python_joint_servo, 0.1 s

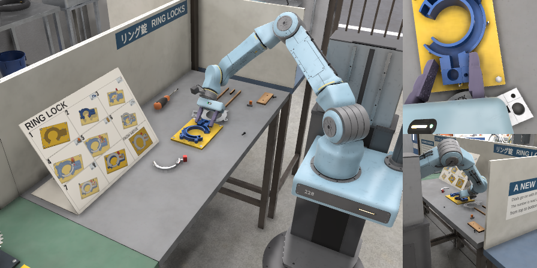R joints 133 58 45 99 2 53 53, 77 -522 877, 76 0 -65, 0 -100 0, 50. Torso joints 497. Camera 1214 113 1679, -73 -40 -55, -48 88 0
arm.servo_j([2.313, 1.005, 0.785, 1.724, 0.042, 0.920, 0.922])
arm.gripper.move(0.050)
torso.move(0.497)

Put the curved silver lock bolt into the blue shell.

arm.servo_j([2.314, 0.975, 0.791, 1.729, 0.057, 0.930, 0.932])
